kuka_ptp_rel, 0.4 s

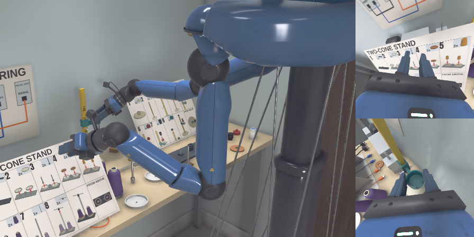R joints -15 54 32 47 -51 118, 783 107 209, 43 70 -57, 85 -52 -1, 44. L joints 42 -9 135 27 -68 122, 465 441 273, 87 23 -44, -3 -87 -50, 27. Torso joints 693. Base. Camera -564 1035 822, 63 -69 -36, -73 -68 1

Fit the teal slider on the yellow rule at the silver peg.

R: PTP_REL {A1 0.06, A2 0.67, A3 -2.72, A4 1.38, A5 1.33, A6 -2.05}
R: GRIP(60.8)
L: PTP_REL {A1 -0.05, A2 0.02, A3 -0.03, A4 -0.06, A5 0.01, A6 0.03}
